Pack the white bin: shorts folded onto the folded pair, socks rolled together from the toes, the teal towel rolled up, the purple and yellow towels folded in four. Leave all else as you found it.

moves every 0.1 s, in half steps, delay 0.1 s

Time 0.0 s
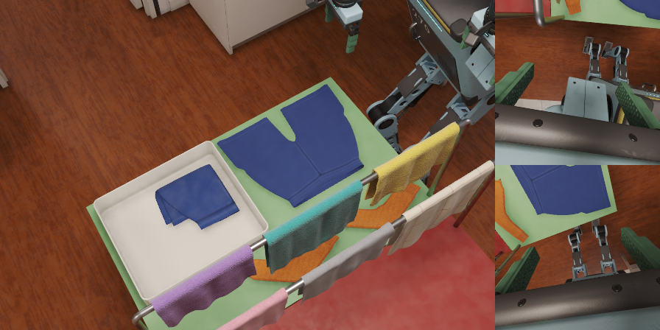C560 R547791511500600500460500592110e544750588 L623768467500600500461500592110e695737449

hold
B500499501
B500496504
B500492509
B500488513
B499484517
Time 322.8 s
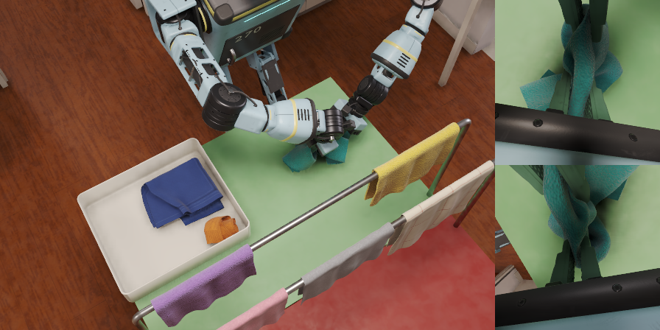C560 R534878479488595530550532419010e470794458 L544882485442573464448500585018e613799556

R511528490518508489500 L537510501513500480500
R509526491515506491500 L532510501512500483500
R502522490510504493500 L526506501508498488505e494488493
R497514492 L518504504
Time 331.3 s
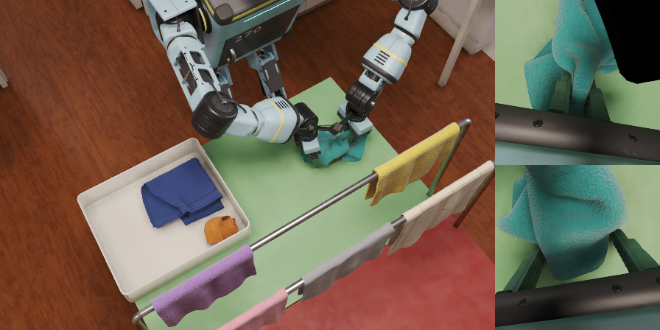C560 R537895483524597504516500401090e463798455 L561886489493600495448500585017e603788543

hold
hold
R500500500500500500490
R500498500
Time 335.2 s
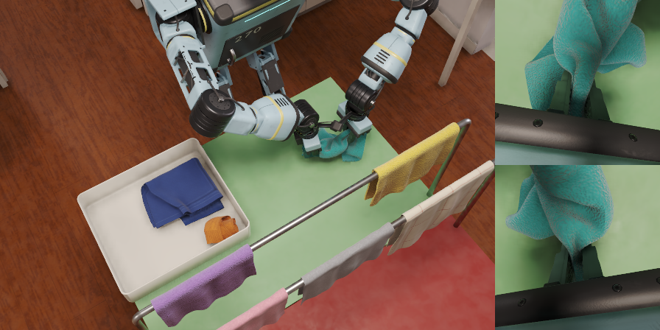C560 R537889482523597505520500402013e462795454 L561885490493600495448500585017e604789544

R490448493499480508500 L494466513e506480511
R486452496499480508500 L492464514e506478511
R486450496498482505500 L492460514e507474514
R485452500498484505500 L493458516e503472512
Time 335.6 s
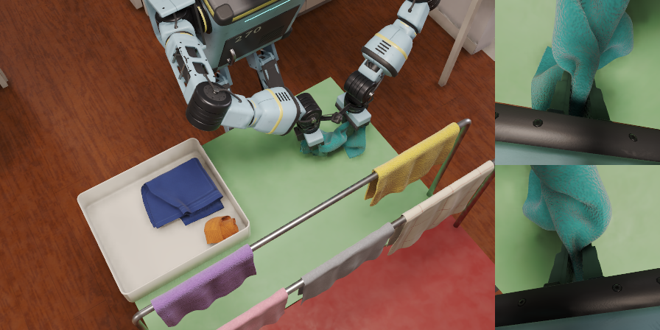C560 R534879481517598506534500406012e461787454 L559877492492600495448500585017e606786547

R484450502498486505500 L493456516503500499505e501468512
R483452503499486506500 L492456518
R481454507499486508500 L492456518
R484450506498486505500 L493452516
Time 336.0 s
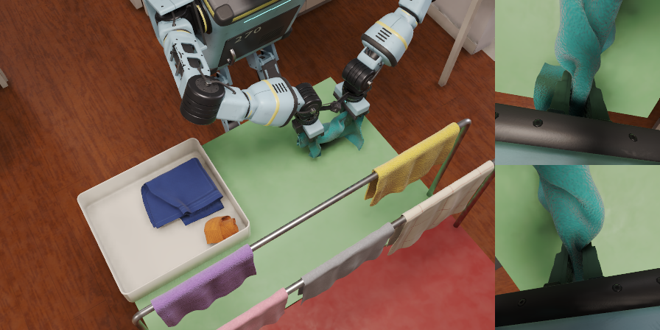C560 R531868481512599506544500410012e457781455 L557868496492600495448500585017e607780550

R483452508498490505500e489466506 L494454519
R482452510498494504500e487464505 L492454518
R482454511 L493456521
R482456511498498504500 L493456521
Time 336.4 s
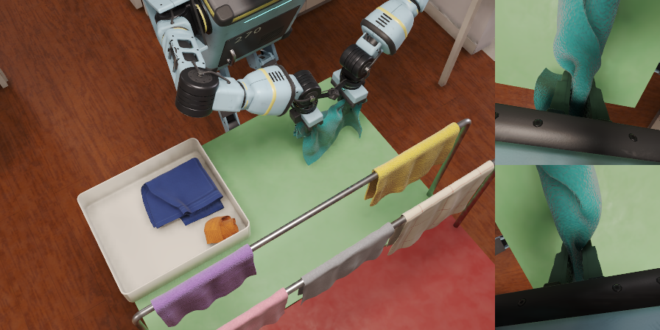C560 R528857483509599505551500414012e455773456 L554857499492600495448500585017e608774554

R482464510498496504500 L495464515
R486476507 L499476513e500480511
R491490500 L503488508e499488506
L505498504e499494502
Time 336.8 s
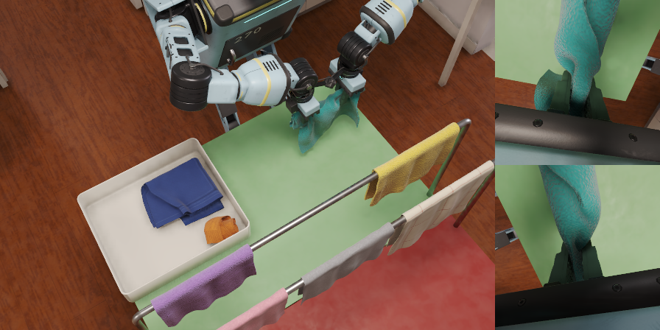C560 R525849486508600505553500415012e452769456 L552849502492600495448500585017e608769557

R496502498
hold
hold
hold
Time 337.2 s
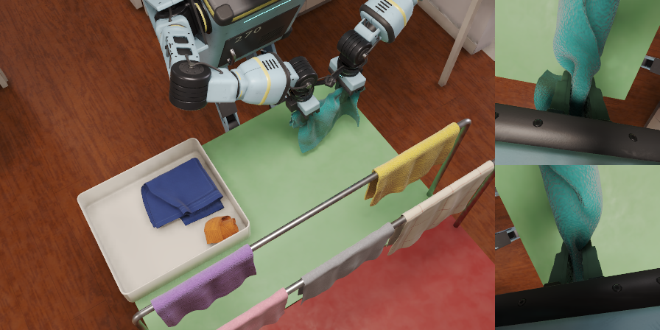C560 R525849486508600505553500415012e452769457 L552849502492600495448500585017e608769557

hold
hold
hold
hold
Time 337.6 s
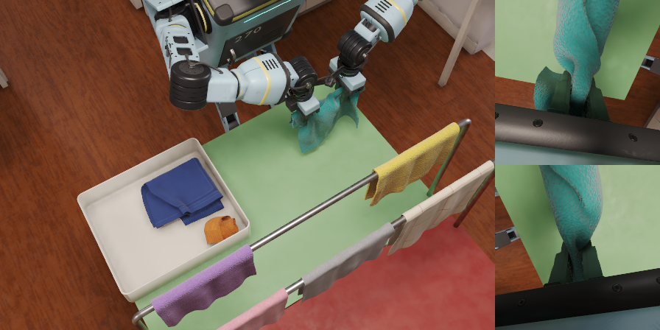C560 R525849486508600505553500415012e452769457 L552849503492600495448500585017e608769557

hold
hold
hold
hold
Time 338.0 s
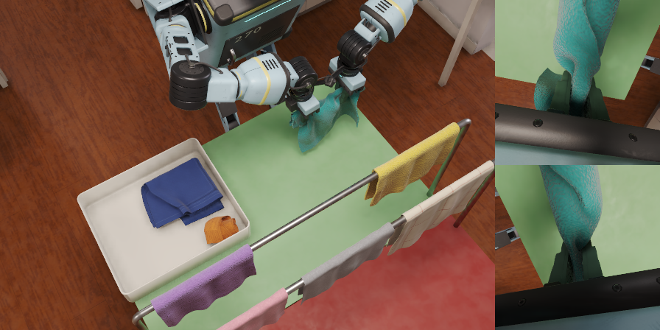C560 R525849486508600505553500415012e452769457 L552849503492600495448500585017e608769557

hold
R487498505 L493500510501498498500
R474494515 L480496520
R461492524 L464492527501500498500
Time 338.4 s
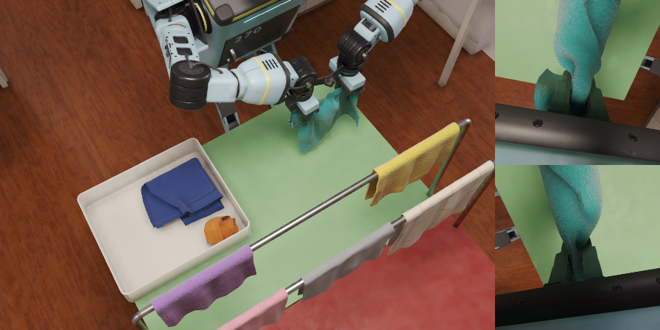C560 R524848487508600505553500415012e451768457 L551849503492600495447500585017e607769557

R450492532 L452492533
R446494537e469482501 L446496537e479478484
R446500537500502500500e471484502 L444500536500500500500e476478480
R447512535e474494499 L447512535e475488473
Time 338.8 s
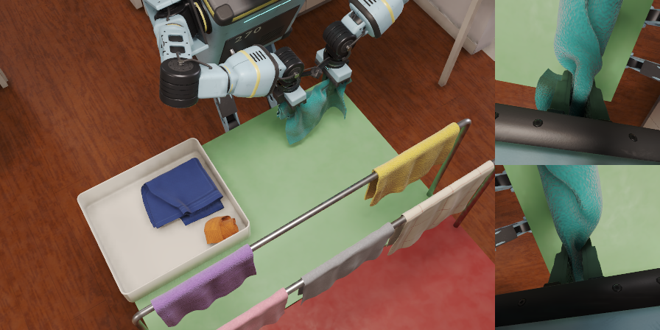C560 R515846493508600505553500415012e445765457 L541847510492600495448500585017e604765554

R452526529e482502496 L454526530e475498469
R466544518e497516492 L468546518e481516465
R483554503e507526490 L484554506e486526467
R501556483e512532488 L506556487e495530478
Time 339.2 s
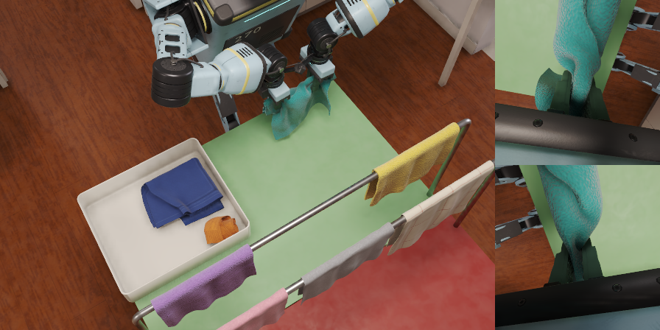C560 R505852500508600505552500415012e442766456 L531852516492600495447501585017e599765548

R516552470e512536488 L520554470
R523546460e513532491 L526550461
R524548456 L526550461
R524546456 L529548460
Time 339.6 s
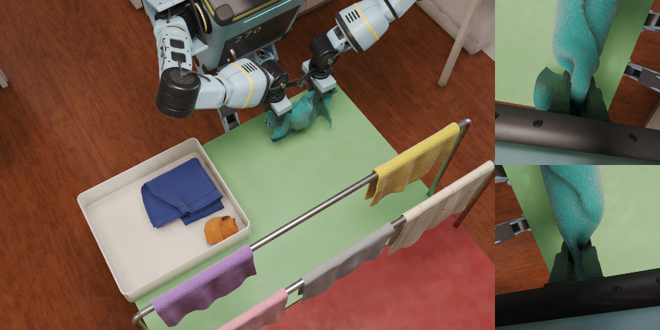C560 R507863494508600505552500415012e444773454 L534864510492600495447500585017e599772543

R523548458 L529548460
R524548456 L529548460
R522548455e517530497 L529550460
R522546457e516528498 L529550460
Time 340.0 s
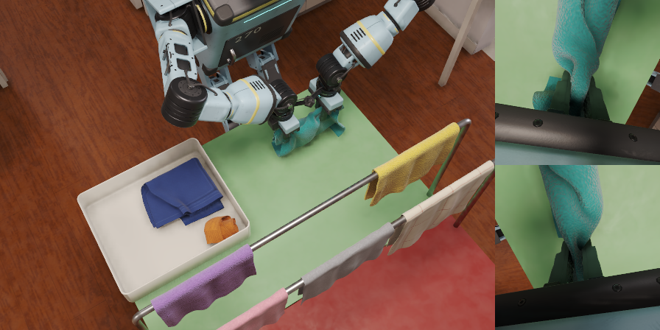C560 R513874485508600505552500415012e447781452 L540874501491599495447500585017e600780541

R523546458e514530498 L531550461
R523546453e518532499 L531546459
R523546453 L531548459
R527538451500498500500 L533542456
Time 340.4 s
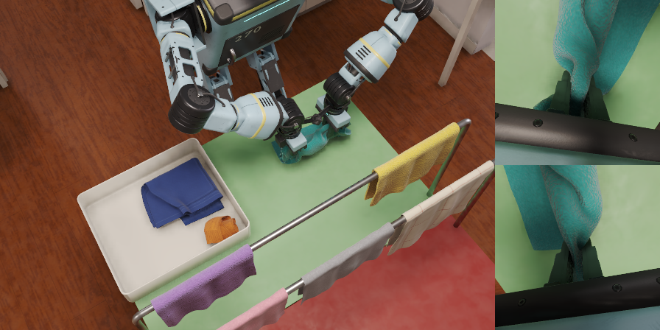C560 R518884476508600505552500415012e451788452 L545884492491599495447500585017e599788538

R527536451 L534538458
R522528457 L529528465e490522489
R515516467 L523518473
R505508480 L515510485
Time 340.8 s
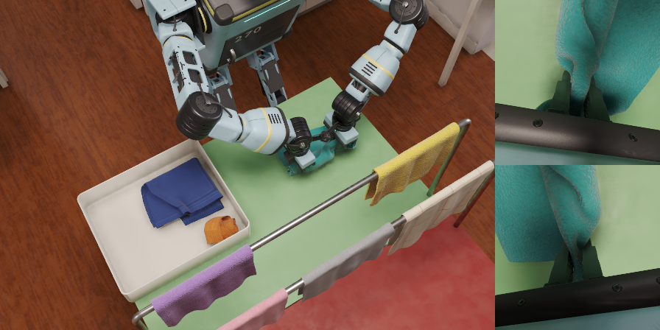C560 R524891467508599506553501415012e454795452 L551891483491599495447500585017e597795536

R500504491
hold
hold
R500504496497502501523 L502502501502500496518
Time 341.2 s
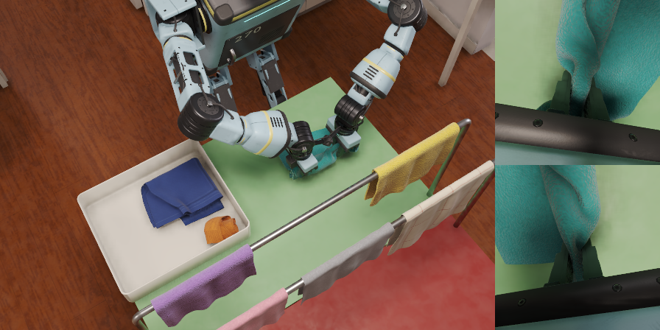C560 R526892465509599506553500415012e455796452 L552892481491599494447500585017e597797536

R502504496497502501540 L499502497502500496538
R503504499500500500532 L499504497
R503504499500500500538 L498504499500500500540
R503504499 L500504500500500500540
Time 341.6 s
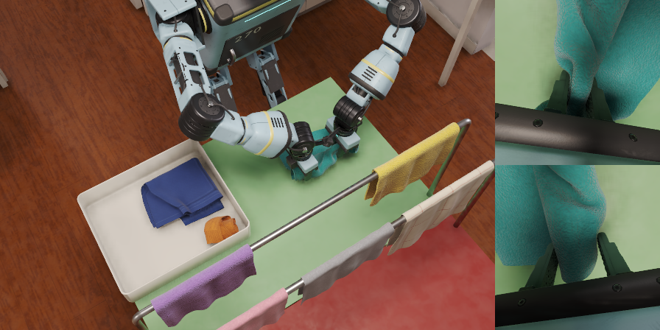C560 R526893464508600505552500415058e456796452 L552893481492600495447500585029e596797535

R500504500500500500529 L501504498500500500540
R500504500 L500506500500500500540
R500506500500500500516 L498506499500500500540
L500506500
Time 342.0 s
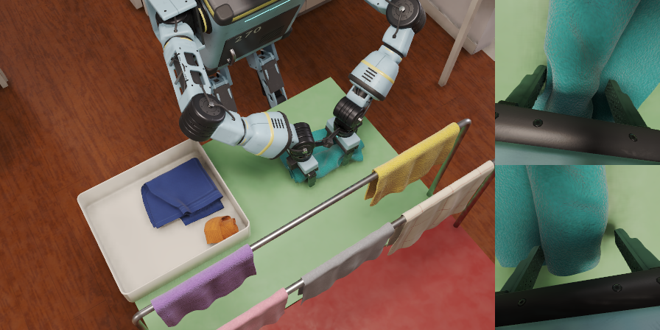C560 R526893464508600505552500415102e456797452 L552894480492600495447500585086e596797535

R500504500 L500504500
hold
hold
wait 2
R499486502e502484501 L500486500
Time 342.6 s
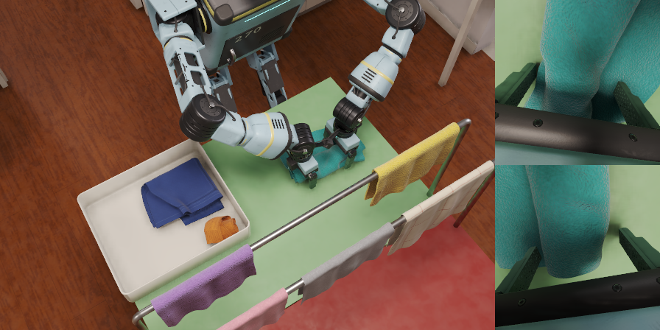C560 R526894464508600505552500415105e456798452 L552894480492600495447500585105e595798534

R499470502 L500468500
R499452502 L501450503
R497440503500500500495 L502440505499502502495e510460511
R495434506 L503434508500502500500
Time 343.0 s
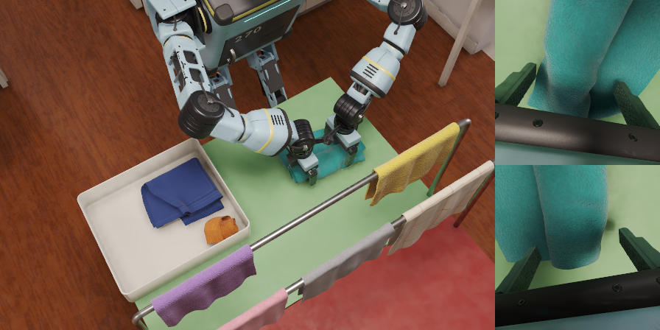C560 R526888464508600505552500415105e455793452 L552888481492600495447500585105e597794536

R489438510499498502481 L504436515503500499486
R477446518498498505500 L501446531504500495500
R463456525496500509471e487456505 L500456548506500492489
R453468531496500509500e482456505 L498468558506500492500
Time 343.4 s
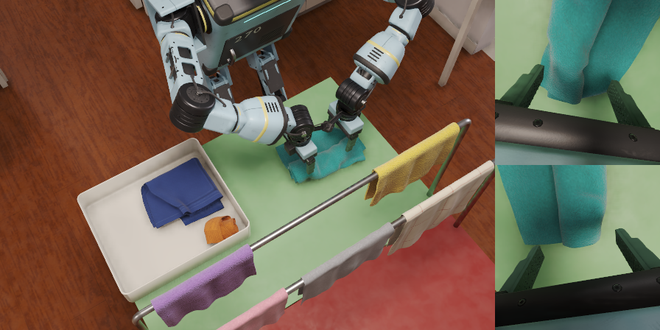C560 R523874467507600504553499415089e450784452 L553874485493600496448500585086e599784540

R454474534496500509494 L497474560505500494495
R461482528497500507500 L498482549504500495500e504472515
R471490520 L497488536502500496500
R484496510499500502500 L498494519
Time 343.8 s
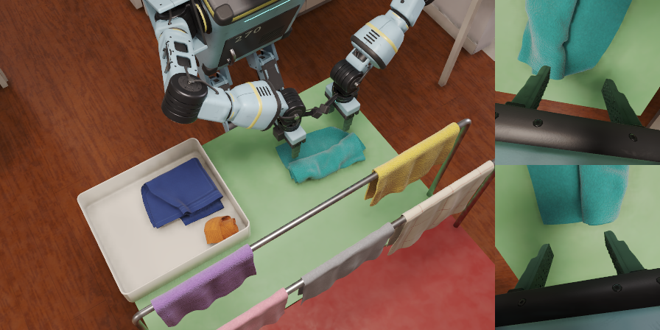C560 R513868474501600500553500415069e447777453 L552868497499600499448500585070e601777544

L499498506503500499500
hold
hold
R511504494500500500504 L507506490499500502504
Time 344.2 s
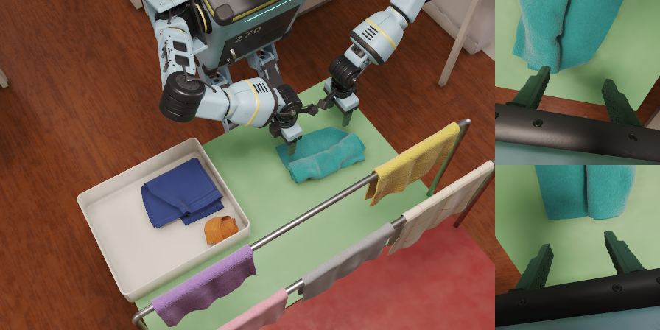C560 R511868475500600500553500415069e446776453 L552867500500600500448500585070e601775545

R521510487501500498513 L512512479497500501514
R532518482503500497500 L518520469497500503500
R541524477504502495510 L522526462498500504512
R546528477502502495500 L525528459498498505500
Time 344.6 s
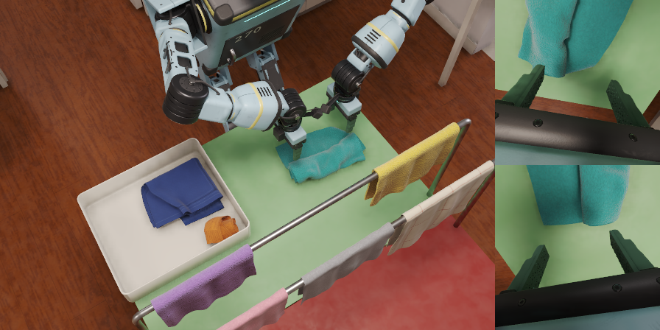C560 R516870472501600501553500415082e449778453 L554870495499600499448500585084e602778544

R545530478502500495508 L523530460496500505509
R540536483502500495500 L520536465496500505500e498528490
R535542485502500495500e525528503 L516544470496500505500
R529546489502500495500 L512548477496500505500
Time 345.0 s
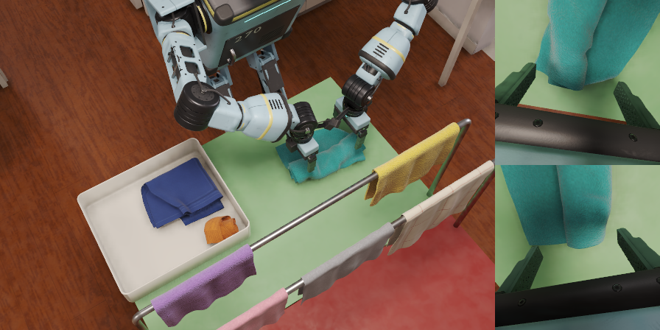C560 R525877468505600503552500415100e455786453 L559877487495600497448500585105e602785542

R525550494502500495500 L508550482496500505500
R514554498 L505554489
R505554498 L502552495
R501544498499500497500 L500542500499500502500
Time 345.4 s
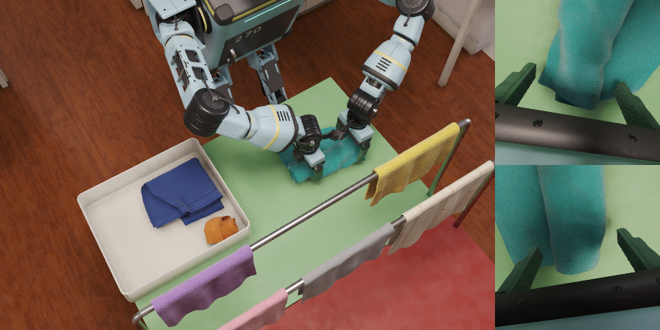C560 R531888466508600506552501415100e459794453 L561888483492600495448500585105e602794541

R500532500 L499532502
R500516500 L500516500e495504496
hold
hold
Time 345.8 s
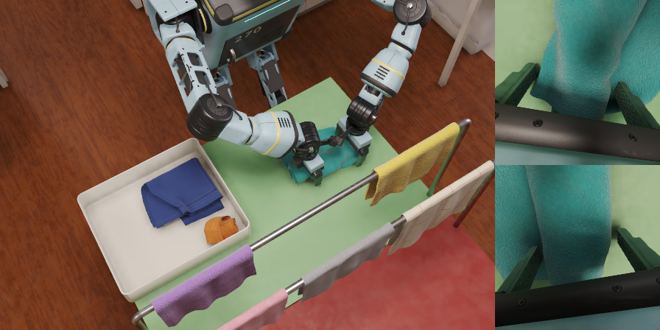C560 R531896466509599505552500415100e460799454 L561896483491599495447500585105e601799540

L500502500
R500500500500500500491 L500500500500500500487
R498496499502498501500 L498498504
R498494499502498501490 L498496505499500497482
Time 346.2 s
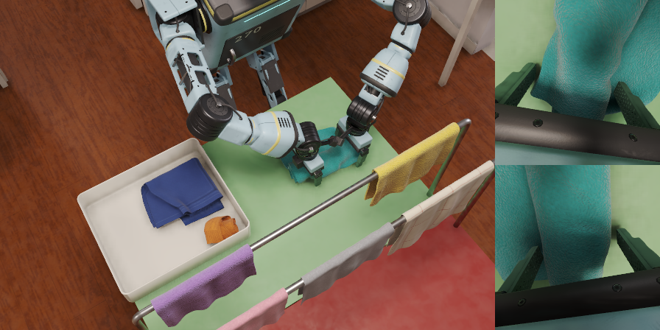C560 R531896466509599505552500415092e460799454 L561895483491599495447500585100e601798539

R501496498 L498496505
R501498498500500500490 L498498504500500500490
L498500504
R500498500500500500490 L498498504500500500490
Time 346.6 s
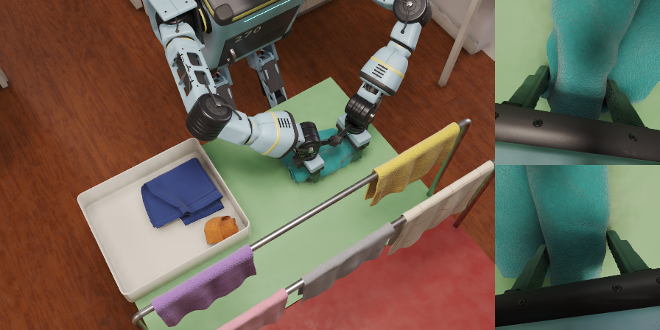C560 R531895466509599506553501415072e460799454 L561895484492599494447501585072e601797540

R500496500e502490501 L499496502
R500494500500500500490 L499494502500500500490
R500492500 L499492502
R500492500500500500490 L500492500500500500490
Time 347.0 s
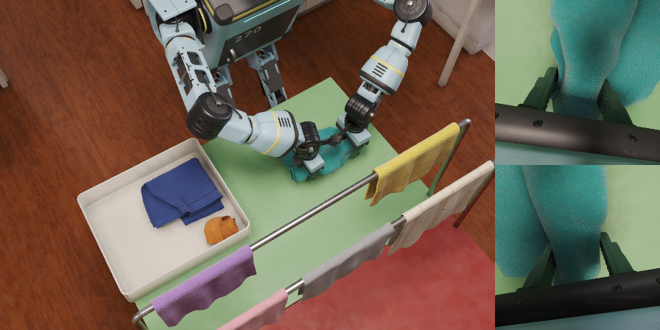C560 R531894466509599506553500415052e460798454 L560894484492599494448501585052e601797540

R500492500 L500492500
R500492500500500500490 L500492500500500500490
R500492500 L500492500
R500494500500500500497 L500494500
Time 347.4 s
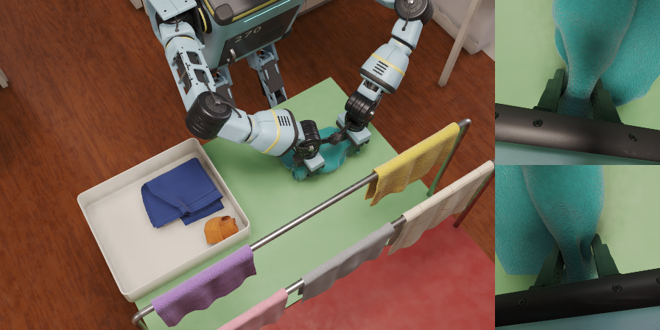C560 R531892466509599506553500415033e460797453 L561892484492599494448501585032e602796540

hold
hold
hold
R500500500500500500495 L500500500500500500495
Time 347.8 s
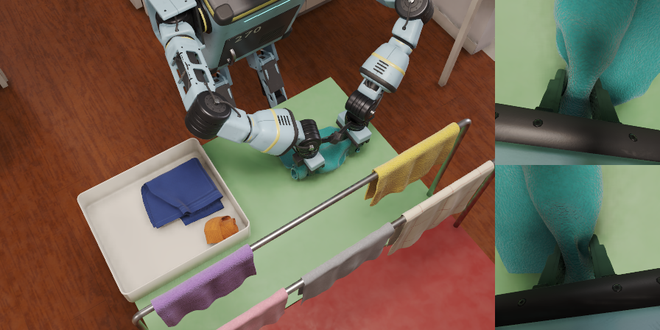C560 R531891466509599506553500415030e460796453 L561891484492599494448501585032e602795541

hold
R500500500500500500495 L500500500500500500495
L500500500500500500495
R500500500500500500495
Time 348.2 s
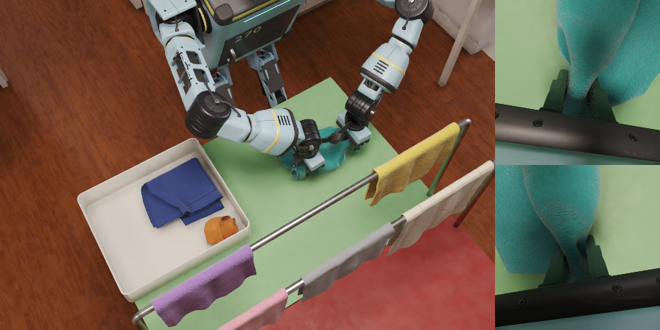C560 R531891466509599506553500415021e460796453 L561891484492599494448501585023e602795541

L500500500500500500495
R500500500500500500495
L500500500500500500495
R500500500500500500495
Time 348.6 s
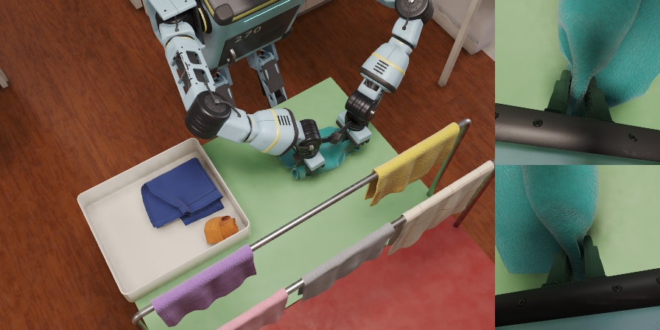C560 R531891466509599506553501415016e460796453 L560891484492599494448501585018e602795541

L500500500500500500495
hold
L500500500500500500495
R500500500499500502495
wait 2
